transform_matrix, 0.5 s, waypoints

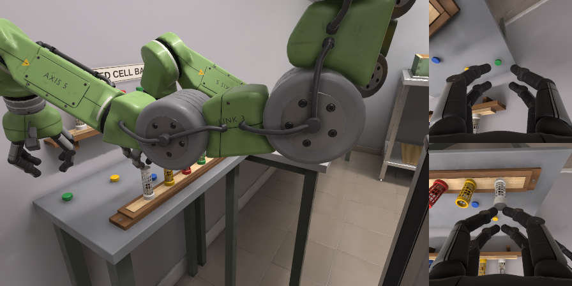R 483 150 930, 44 1 -90, -1 100 0, 7, tips 18 -12 147, 18 11 147, -18 8 147, -18 -9 147. L 612 294 940, 30 -17 -94, 49 87 0, 33, tips 18 24 147, 18 -24 147, -18 -25 147, -18 24 147. Base. Camera 29 509 1191, 51 -77 -38, -83 -55 -1
right matrix: -0.900 -0.012 0.436 0.483 -0.010 1.000 0.006 0.150 -0.436 0.001 -0.900 0.930; gripper: 0.007; thumb: 0.018 -0.012 0.147; index: 0.018 0.011 0.147; middle: -0.018 0.008 0.147; ring: -0.018 -0.009 0.147
left matrix: -0.818 0.488 0.305 0.612 0.459 0.873 -0.165 0.294 -0.347 0.005 -0.938 0.940; gripper: 0.033; thumb: 0.018 0.024 0.147; index: 0.018 -0.024 0.147; middle: -0.018 -0.025 0.147; ring: -0.018 0.024 0.147
base: 0.000 0.000 0.000

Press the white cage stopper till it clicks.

right matrix: -0.900 -0.012 0.435 0.483 -0.010 1.000 0.007 0.151 -0.435 0.002 -0.900 0.922; gripper: 0.000; thumb: 0.018 0.002 0.142; index: 0.018 -0.008 0.140; middle: -0.018 -0.009 0.139; ring: -0.018 0.010 0.139
left matrix: -0.818 0.488 0.305 0.612 0.459 0.873 -0.166 0.294 -0.347 0.004 -0.938 0.940; index: 0.018 -0.025 0.147; ring: -0.018 0.025 0.147
